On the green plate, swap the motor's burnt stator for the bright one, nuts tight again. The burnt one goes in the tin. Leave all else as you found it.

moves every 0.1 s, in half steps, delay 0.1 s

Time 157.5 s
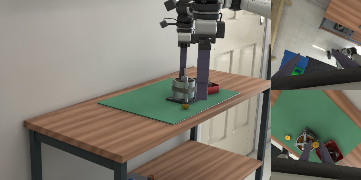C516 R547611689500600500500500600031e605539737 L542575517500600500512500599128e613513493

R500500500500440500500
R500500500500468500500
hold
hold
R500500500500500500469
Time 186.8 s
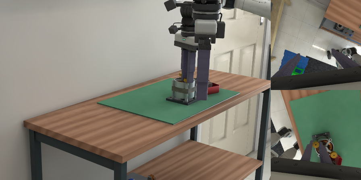C516 R550611667500600500456500590025e595536727 L542576517500600500512500599128e613513493

R500500500500604500500e501486496
R500500500500606500500
R500500500501606498500
R500500500501606498500
R500500500500606500500e499486494
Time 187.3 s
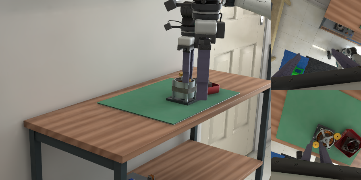C516 R550611667500600500550500587025e595533727 L542575517500600500512500599128e613513493

R500500500501606498500
R500500500501606498500
R500500500500606500500
R500500500501606498500e499486494
R500500500501606498500
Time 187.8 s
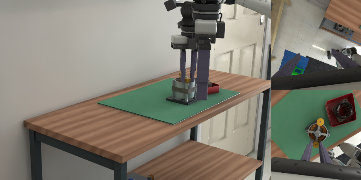C516 R550611667500600500600500505025e595531726 L542575517500600500512500599128e613513493

R500500500500606500500
R500500500500606500500e501482493
R500500500501606498500
R500500500498606499500
R500500500500608500500
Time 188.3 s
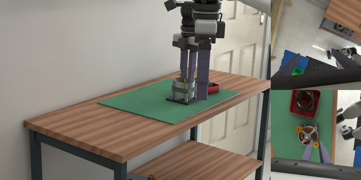C516 R550611667500600500559500419025e595526724 L542575516500600500512500599128e613513493

R500500500500608500500e502482491
R500500500498606499500
R500500500500606500500
R500500500500606500500e502480491
R501500498500606500500
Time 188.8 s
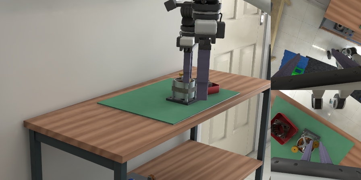C516 R550611667500600500463500407025e596522723 L542576517500600500512500599128e613513493

R501500498500606500500
R501500498500606500500
R501500498500606500500e503478487
R500500500500606500500
R500500500500606500500
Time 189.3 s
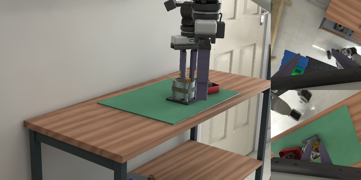C516 R550611667500600500402500480025e596517720 L542576517500600500512500599128e613513493

R500500500500602500500
R500500500500584500500
R500500500500560500510e503482487
R500500500500532500507
hold
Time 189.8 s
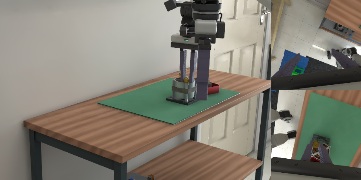C516 R550611667500600500415500553025e597512716 L542576516500600500512500599128e613513493

R500500500500502500500
hold
hold
R500500500500496500500
R500500500500476500500
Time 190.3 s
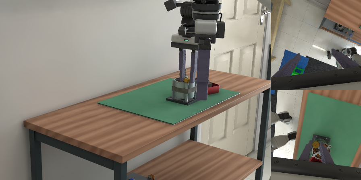C516 R550611667500600500416500554032e597512716 L542575516500600500512500599128e613513493

R500500500500454500500
R500500500500426500500
R500500500500406500500
R500500500500396500500
R500500500500394500500
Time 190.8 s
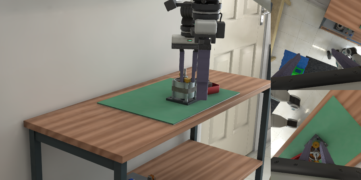C516 R550611667500600500400500496032e597515718 L542575517500600500512500599128e613513493

R500500500500394500500
R500500500500394500500e499516510
R500500500500394500500
R500500500500394500500
R500500500500394500500
